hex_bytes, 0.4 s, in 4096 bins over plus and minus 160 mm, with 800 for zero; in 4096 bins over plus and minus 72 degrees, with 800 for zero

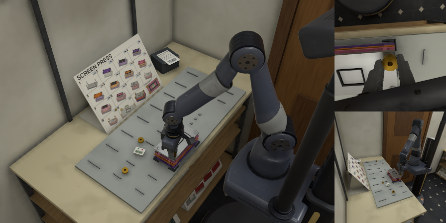R 17 1044 814, 0 100 0, -40 0 -91, 25. Base. Camera 1153, 0 71 71, 100 1 0

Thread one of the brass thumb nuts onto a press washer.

8028068397FF7FB7F4D98800800800
